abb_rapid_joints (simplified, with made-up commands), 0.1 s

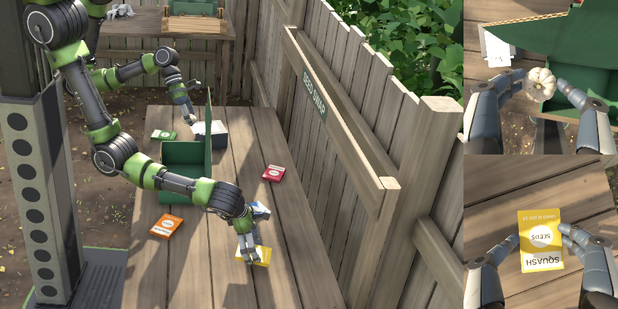R joints 22 18 74 40 -82 64, 636 -365 74, 39 -13 -91, -13 -99 8, 61, tips 0 -41 145, 12 35 147, -12 40 147. L joints -2 -24 140 29 -90 101, 379 182 205, 34 17 -93, 19 -98 -10, 48, tips 0 32 145, 12 -31 146, -12 -35 147. Torso joints 697. Base. Camera 553 -1431 1048, 0 85 -52, 100 4 6
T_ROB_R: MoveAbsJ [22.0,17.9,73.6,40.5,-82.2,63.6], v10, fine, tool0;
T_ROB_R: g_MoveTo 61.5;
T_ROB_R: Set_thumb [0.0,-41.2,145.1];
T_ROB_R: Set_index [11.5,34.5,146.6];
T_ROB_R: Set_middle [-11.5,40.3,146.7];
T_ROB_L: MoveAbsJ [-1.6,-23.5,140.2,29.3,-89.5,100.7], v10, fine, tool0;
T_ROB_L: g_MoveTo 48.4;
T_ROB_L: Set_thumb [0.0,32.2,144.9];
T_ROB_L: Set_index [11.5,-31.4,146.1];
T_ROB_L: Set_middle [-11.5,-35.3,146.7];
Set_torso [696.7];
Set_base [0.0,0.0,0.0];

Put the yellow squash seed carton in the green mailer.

T_ROB_R: MoveAbsJ [21.7,16.4,76.6,40.1,-83.6,64.9], v150, fine, tool0;
T_ROB_R: g_MoveTo 46.5;
T_ROB_R: Set_thumb [0.0,-31.9,144.2];
T_ROB_R: Set_index [11.5,29.0,146.0];
T_ROB_R: Set_middle [-11.5,30.3,145.7];
T_ROB_L: MoveAbsJ [-12.1,-25.5,136.6,28.5,-76.0,102.7], v500, fine, tool0;
T_ROB_L: g_MoveTo 33.5;
T_ROB_L: Set_thumb [0.0,24.0,143.3];
T_ROB_L: Set_index [11.5,-26.6,145.3];
T_ROB_L: Set_middle [-11.5,-26.0,145.4];
Set_base [-0.1,0.2,0.0];
